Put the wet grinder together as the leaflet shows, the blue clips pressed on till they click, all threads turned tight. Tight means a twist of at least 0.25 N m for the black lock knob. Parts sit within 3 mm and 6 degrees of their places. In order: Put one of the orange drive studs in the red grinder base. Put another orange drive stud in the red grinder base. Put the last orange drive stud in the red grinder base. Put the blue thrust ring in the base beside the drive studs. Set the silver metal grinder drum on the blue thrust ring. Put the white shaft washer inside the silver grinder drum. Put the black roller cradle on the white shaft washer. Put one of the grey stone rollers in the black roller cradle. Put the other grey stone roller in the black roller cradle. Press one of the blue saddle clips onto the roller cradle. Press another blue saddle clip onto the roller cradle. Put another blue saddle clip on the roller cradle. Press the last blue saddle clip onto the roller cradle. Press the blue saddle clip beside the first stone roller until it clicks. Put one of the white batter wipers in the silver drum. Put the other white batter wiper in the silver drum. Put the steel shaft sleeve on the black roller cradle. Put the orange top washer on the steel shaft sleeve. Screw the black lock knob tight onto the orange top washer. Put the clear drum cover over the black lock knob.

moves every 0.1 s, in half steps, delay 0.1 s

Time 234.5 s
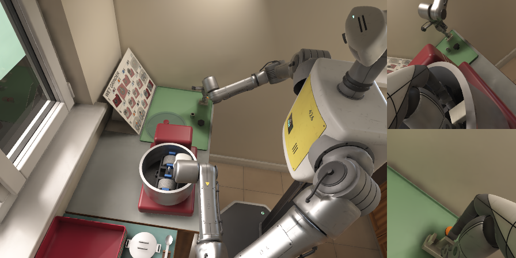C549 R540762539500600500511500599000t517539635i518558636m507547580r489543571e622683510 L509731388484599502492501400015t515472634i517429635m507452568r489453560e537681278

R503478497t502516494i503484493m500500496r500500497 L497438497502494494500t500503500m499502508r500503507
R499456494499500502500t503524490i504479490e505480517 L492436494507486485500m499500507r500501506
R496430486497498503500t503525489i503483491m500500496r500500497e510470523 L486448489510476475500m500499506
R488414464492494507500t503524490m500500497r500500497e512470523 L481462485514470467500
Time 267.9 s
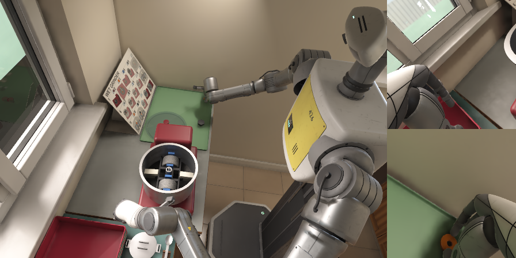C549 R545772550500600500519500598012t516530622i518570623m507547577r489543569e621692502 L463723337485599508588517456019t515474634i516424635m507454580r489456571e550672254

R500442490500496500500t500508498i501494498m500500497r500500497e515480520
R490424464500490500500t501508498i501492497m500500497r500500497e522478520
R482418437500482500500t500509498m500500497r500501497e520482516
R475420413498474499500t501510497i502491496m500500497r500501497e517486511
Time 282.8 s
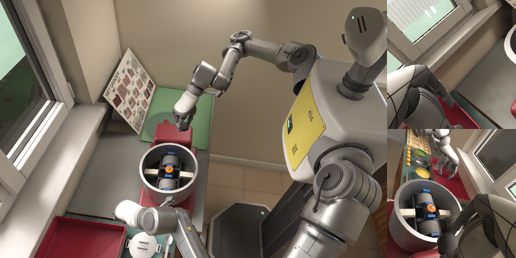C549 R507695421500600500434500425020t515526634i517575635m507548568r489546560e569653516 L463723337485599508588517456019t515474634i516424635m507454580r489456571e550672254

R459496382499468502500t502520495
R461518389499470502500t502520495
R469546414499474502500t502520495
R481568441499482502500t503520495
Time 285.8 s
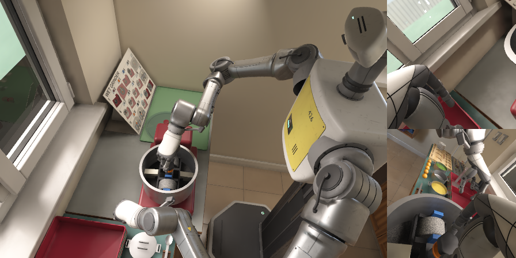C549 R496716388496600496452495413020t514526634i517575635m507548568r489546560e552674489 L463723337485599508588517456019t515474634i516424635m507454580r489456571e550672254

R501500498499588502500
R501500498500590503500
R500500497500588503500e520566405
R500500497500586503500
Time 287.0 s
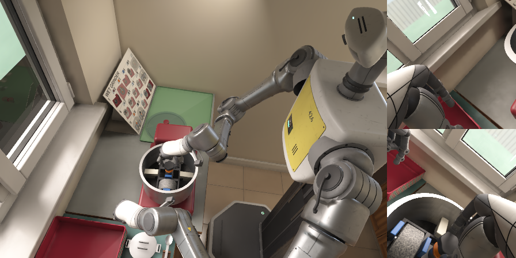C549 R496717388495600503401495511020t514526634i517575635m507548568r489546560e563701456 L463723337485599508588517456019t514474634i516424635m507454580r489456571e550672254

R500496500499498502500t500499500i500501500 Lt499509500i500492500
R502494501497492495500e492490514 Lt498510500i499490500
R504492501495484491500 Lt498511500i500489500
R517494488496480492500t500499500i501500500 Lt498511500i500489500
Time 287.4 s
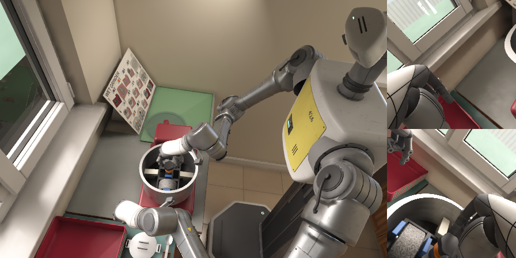C549 R496716388497600501400497507023t514524634i517577636m507548568r489546560e562700457 L463723337485598508588517456035t513485634i516413636m507454580r489456571e550672254

R532494480498478496500t500497500i501502500 Lt498511500i500489500
R534496502500482500500t499494500i500505500m500499504r500499503 Lt498511500i500490500
R531498535500488500500i500502499m500499506r500498506 Lt499508500i500492500
R533498555500492500500i499498499m500500506r500498508
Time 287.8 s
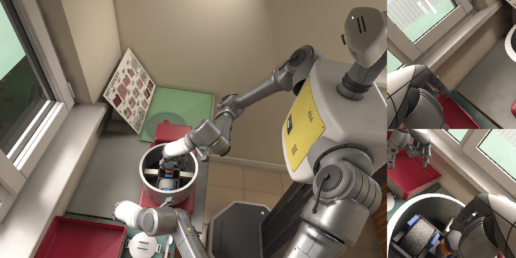C549 R500715386499600500400499493033t514520634i518590636m507548570r489545562e563700460 L463724337485599508588517456056t510499634i516399636m507454580r489456571e550672254

R539500557500494500500i498490499m500500507r500499506
R541500535500494500500i499480500m499500506r500499505
R536498503500492500500i501477500
R517498470500492500500i502482499m500500502e486498489
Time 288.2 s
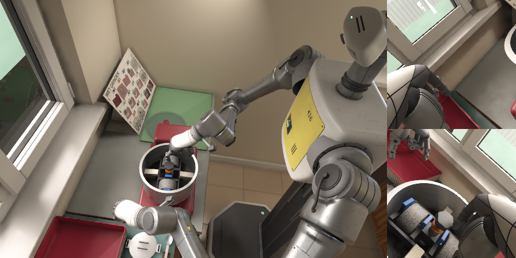C549 R506715395499600500401499488033t513518634i515587635m507547579r489543570e569700470 L463723338485599508588517456060t510502634i516396636m507454580r489456571e550672254

R493498451500492500500i501493500
R475500449501492498500i500503501
R468502456501492498500i499510502
R468500479500492500500i499517503
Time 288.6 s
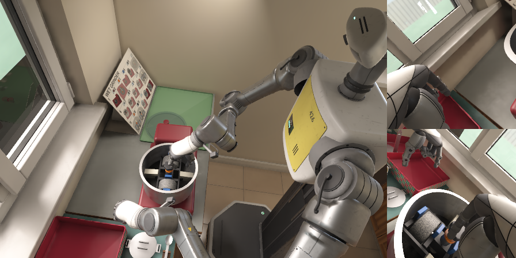C549 R505715385500600501402500482023t513518634i518568633m507547580r489543571e565700465 L463723337485598508588517456060t510502634i516396636m507454580r489456571e550672254

R474500507499492502500i498518502
R491498537497492500500i499510500
R507498555497492500500i500501500
R519498562500492500500
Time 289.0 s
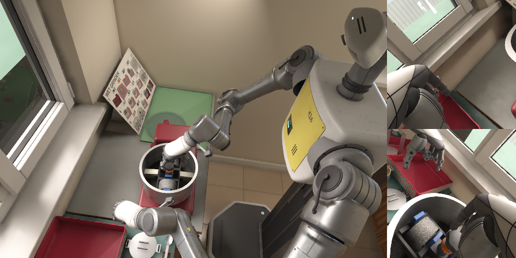C549 R501716387500600500403500476036t513518634i517592636m507547580r489543571e563698466 L463724337485599508588517456060t510502634i516396636m507454580r489456571e550672254

R529500559500494500500i499488500
R535500536500494500500i500481500e523492542
R533498506500492500500i502479499e509496518
R520498472500490500500i503484499e492500488
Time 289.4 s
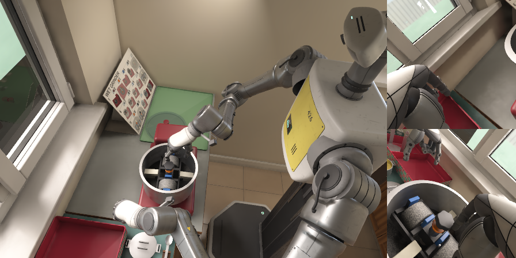C549 R505716397499600500404499471033t513518634i515587635m507547580r489543571e569696477 L463723337485599508588517456060t510502634i516396636m507454580r489456571e550672254

R503500451501492498500i502492499e477502468
R487500443501492498500i501500500
R477500448500492500500i500507502
R473500473499492502500i499513503
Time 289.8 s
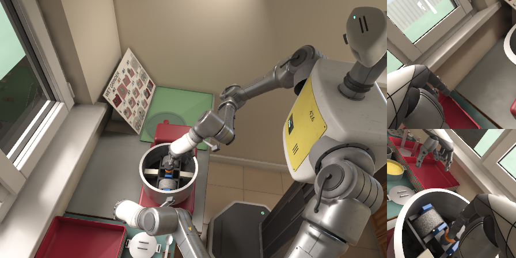C549 R505716387500600500406500466023t513518634i518567632m507547580r489543571e565696472 L464723337485598508588517456060t510502634i516396636m507454580r489456571e550672254

R475500503500492500500i498515503
R485498531500492500500i499510501
R494498555500492500500i499508500
R507500567500494500500i498502499
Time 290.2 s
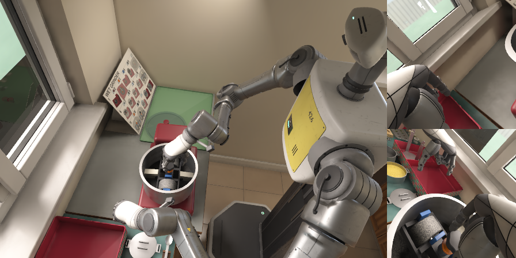C549 R501716388500600500409500459034t513518634i518589636m507547580r489543571e562694472 L463724337485598508588517456060t510502634i516396636m507454580r489456571e550672254

R518500566500494500500i498493500
R527500543500494500500i498484500
R531500512500492500500i501481500
R524500476500492500500i502484500
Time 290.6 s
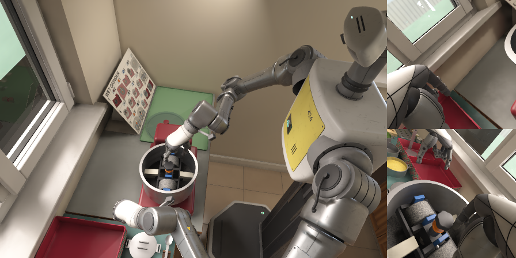C549 R503716398500600500411500455035t513518634i514590635m507547580r489543571e567692483 L463723337485599508588517456060t510502634i516396636m507454580r489456571e550672254

R513500452500492500500i502490500
R500500436500490500500e465500461
R487500440500490500500i501507501
R478500464498490499500i500514502
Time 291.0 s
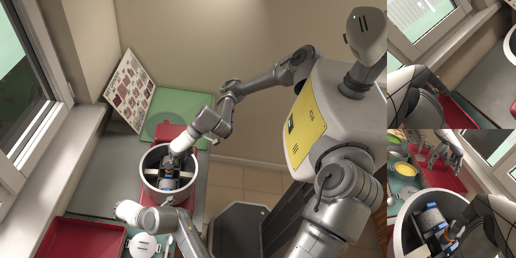C549 R506716389499600500414500450023t513518634i517567633m507547580r489543571e565693479 L464723337485598508588517456060t510502634i516396636m507454580r489456571e550672254

R475500496500492500500i499517502
R481500531500492500500i499510501
R489496552499492502500i499507501
R498496566500494500500
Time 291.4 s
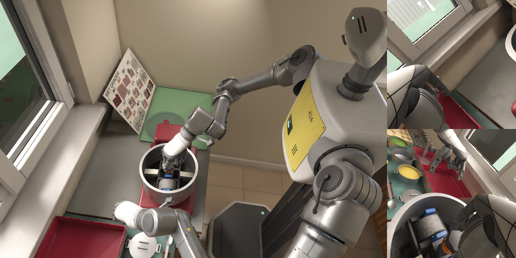C549 R500716389500600500417500444035t513518634i518590636m507547580r489543571e561690478 L463724337485599508588517456060t510502634i516396636m507454580r489456571e550672254

R508500566500494500500i498492500
R519500543500492500500i499483500
R529500515500492500500i501480500
R528498481500492500500i502484499
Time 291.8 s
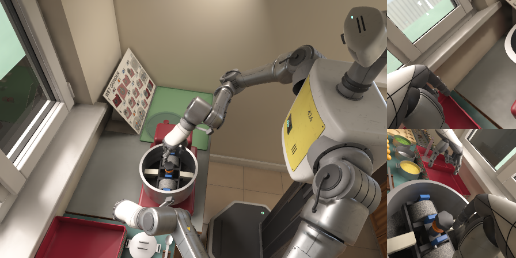C549 R501716399499600500420499440035t513518634i514590635m507547580r489543571e565687488 L463723337485599508588517456060t510502634i516396636m507454580r489456571e550672254

R522500454500492500500i503489499
R513500436498490499500
R499498438498490499500i501506502
R486500460500490500500i500513503
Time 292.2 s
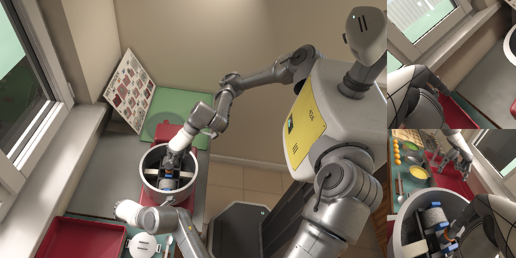C549 R505716391500600500423499436023t513518634i518566632m507547580r489543571e564688485 L464723337485598508588517456060t510502634i516396636m507454580r489456571e550672254

R476500488500492500500i499517503
R476500524500492500500i499512501
R479498548500492500500i498509500
R487498564500492500500i498504500
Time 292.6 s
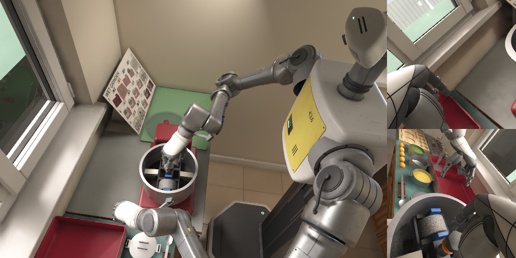C549 R500716390500600500428500431034t513518634i518589636m507547580r489543571e560686483 L463724337485598508588517456060t510502634i516396636m507454580r489456571e550672254

R497500567500494500500i498494500
R512500548500494500500i498485500
R526500521500492500500i500481500
R531498487500492500500i502484500 L507494501499502502500
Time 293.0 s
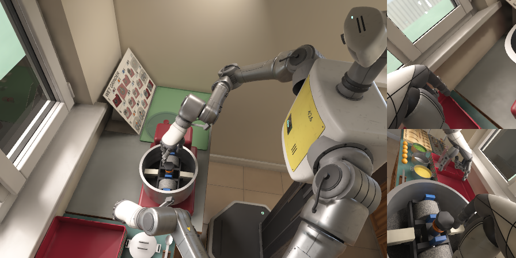C549 R499716400500600500432500427036t513518634i514592635m507547580r489543571e563681492 L463724337485599508588517456060t510502634i516396636m507454580r489456571e550672254

R530500457500492500500i503488500 L511494499499504502500
R525500438498490499500 L517492501497510500500
R512500438501490498500i501506501 L522490502493518499500
R492500455500490500500i500514502 L526486503490528500500
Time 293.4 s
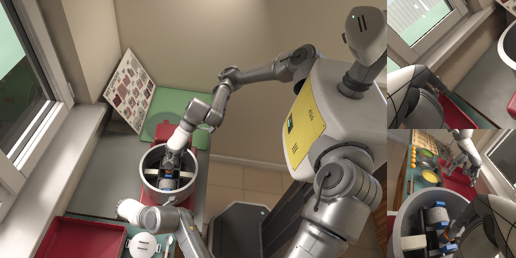C549 R504716393500600500435499424023t513518634i518566633m507547580r489543571e562683489 L466722338485599507586517451060t510502634i516396636m507454580r489456571e550671253

R479500481500490500500i499518503 L529484505490534500500
R471500517500492500500i498513501 L534482509488538498500
R470498543500492500500i498509501 L538480513487540497500
R477498561500494500500i498504500 L538478513486542499500
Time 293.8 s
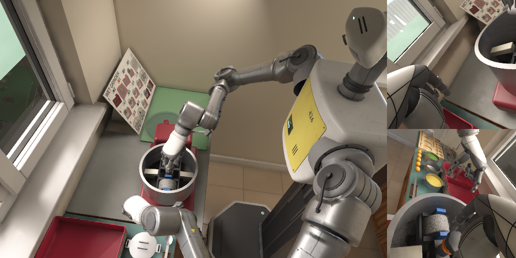C549 R500716390500600500441500419034t513518634i518589636m507547580r489543571e557682486 L472719338486599502571512430060t510502634i516396636m507454580r489456571e547661248

R486500566500494500500i498495500 L538478513486542499500
R501500552500494500500i498486500 L538478513486542499500e468428495
R519502531500494500500i499479500 L540478511486544499500
R533500494500492500500i501480500 L541478510486544499500
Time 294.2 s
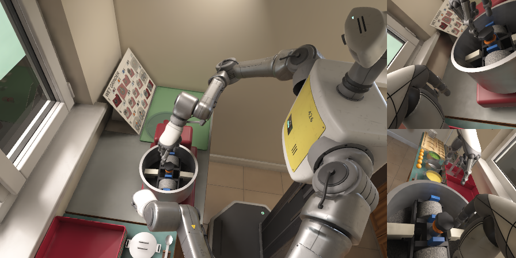C549 R497716401500600500445500416037t513518634i514594635m507547580r489543571e559676494 L479716340486599496547503412060t510502634i516396636m507454580r489456571e542648246

R539500465500492500500i502486499 L542478508487542497500
R536500442500490497500i502493500 L539478506487540497500
R528500433500488497500i501503501 L540480504488540498500
R505500453500490500500i500512502 L534484502488536498500
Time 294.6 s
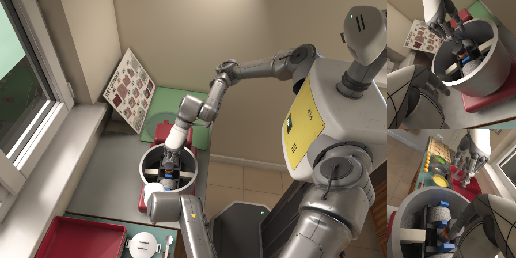C549 R503716395500600500450499414023t513518634i517566632m507547580r489543571e559677493 L487711343484598491518494402060t510502634i516396636m507454580r489457571e537635247

R483504473500490500500i499517503 L527488504490530500500
R462506487500482500500i499513501 L522488508491524498500
R453508491500476500500i499511501 L521488509494518498500
R469504493500484500500i499505500 L515490507
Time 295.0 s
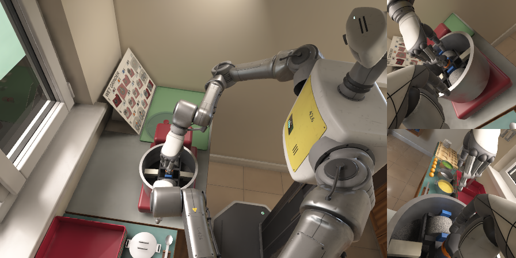C549 R498717388500600500459500409031t513518634i517584635m507547580r489543571e553676488 L493709343482598488498487401060t510502634i516396636m507454580r489457571e533629248

Ri500499500
R506496499i500497500
hold
hold
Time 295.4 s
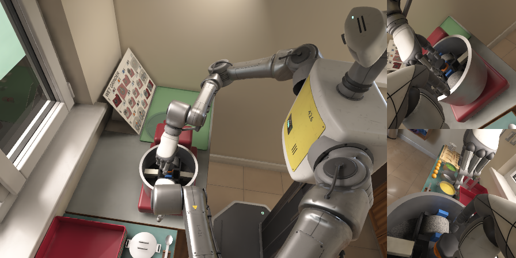C549 R496718388500600500463500407032t513518634i516584635m507547580r489543571e549673486 L494708343482598488496487401060t510502634i516396636m507454580r489456571e533627249

hold
L499498504
R500500500 L501498506
hold
